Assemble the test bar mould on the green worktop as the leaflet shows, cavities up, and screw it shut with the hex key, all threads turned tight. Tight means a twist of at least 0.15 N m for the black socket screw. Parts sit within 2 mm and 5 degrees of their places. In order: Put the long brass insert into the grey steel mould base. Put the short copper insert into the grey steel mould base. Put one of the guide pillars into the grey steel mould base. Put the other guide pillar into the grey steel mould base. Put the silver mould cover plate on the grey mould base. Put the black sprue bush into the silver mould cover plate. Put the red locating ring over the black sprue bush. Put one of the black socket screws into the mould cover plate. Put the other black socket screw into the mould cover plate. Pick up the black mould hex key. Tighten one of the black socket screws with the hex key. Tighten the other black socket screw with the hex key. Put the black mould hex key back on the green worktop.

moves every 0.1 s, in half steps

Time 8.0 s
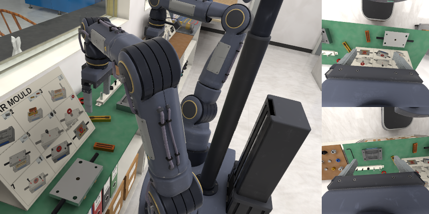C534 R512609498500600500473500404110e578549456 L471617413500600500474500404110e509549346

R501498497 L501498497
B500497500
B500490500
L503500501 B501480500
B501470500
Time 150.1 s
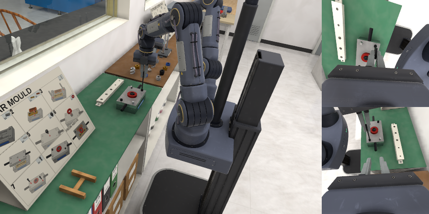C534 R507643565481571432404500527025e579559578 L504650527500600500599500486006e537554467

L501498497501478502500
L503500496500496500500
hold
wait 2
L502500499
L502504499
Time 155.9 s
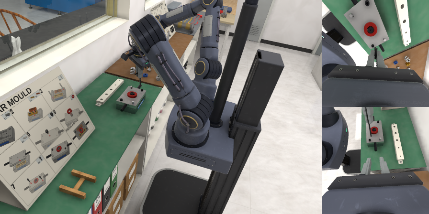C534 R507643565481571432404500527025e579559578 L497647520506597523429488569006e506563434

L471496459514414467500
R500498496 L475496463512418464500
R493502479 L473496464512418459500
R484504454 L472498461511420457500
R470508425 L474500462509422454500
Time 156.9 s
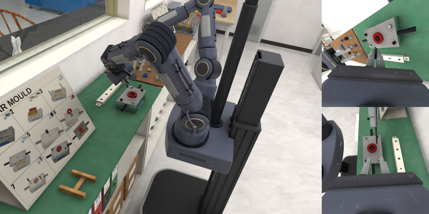C534 R493647532482571432403500526025e568561577 L484648503520578560446560441006e512562413

R457516393498500501500 L499510494504450454500
R461520400 L501508497502466467500
R473524426 L502504499499484482500
R485526456e460520502 L502500499500496496500
R493524472e471518505
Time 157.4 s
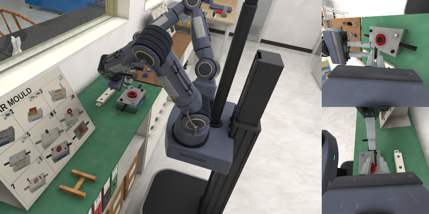C534 R484653510482571432403500526025e553565576 L483650502522571567482571432006e510564412

R496518480500500500475e476512502
R499510489
hold
hold
hold
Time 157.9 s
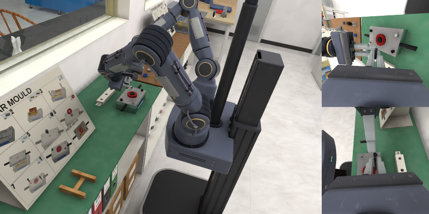C534 R483656507482571432403501526012e550567576 L483650502522571567482571432006e511564412

hold
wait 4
R501498502 L503498501
L504498503
hold
L504500500
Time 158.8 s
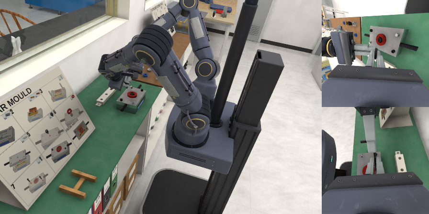C534 R483656507482571431403501526006e550567576 L483650503522571567482571432006e511564412

hold
L504500498500500500529
hold
hold
hold
hold
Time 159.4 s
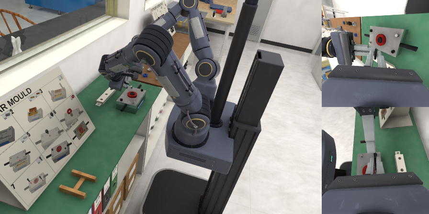C534 R483656507482571432403501526006e550567576 L484650503522571567482571432018e511564412

hold
hold
hold
L501496497
L498484488
R504500503501498502500 L493470470498500501500
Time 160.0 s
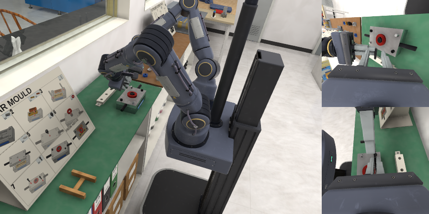C534 R483656507482571432403501526006e550567576 L483649502522571567482571432035e512563411

R512502518509490509500 L489462442489500504500
R522504540521478518500 L485462415474500507500
R535510568533460527500 L488478390453500514500
R544514588542446531500 L489500376434500521500
R549516601547436531500 L490506375428500523500
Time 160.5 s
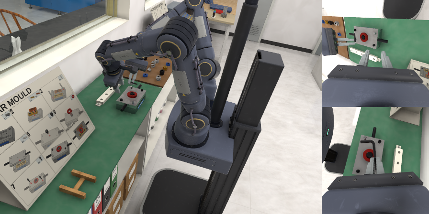C534 R490658521485582444402479496006e558563576 L480642477514590541476543413035e528555410

R550516603548432526500 L490504382432500522500
R550522598548428521500 L491502405446500518500
R545528589546426518500 L495500437464500513500
R539542579543422513500 L497500465481500506500
R530552563541424507500e480512509
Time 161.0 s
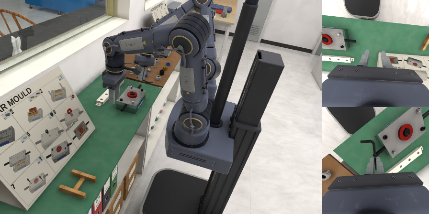C534 R502665546494597475435477428006e565560575 L478643456500600501473501404035e534553411

R521562546538426502500e460518511
R513562527534436500500e447520504 L502498499498500501500
R507548512524456498500
R505532504512476498500
R503524501504490500500
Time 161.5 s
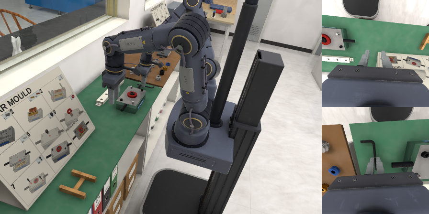C534 R505679554501600499478499402006e554564576 L478643456500600500473500404035e534553411

R502518499
R502510499
R502502499500500500500
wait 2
R502498499500500500516
hold
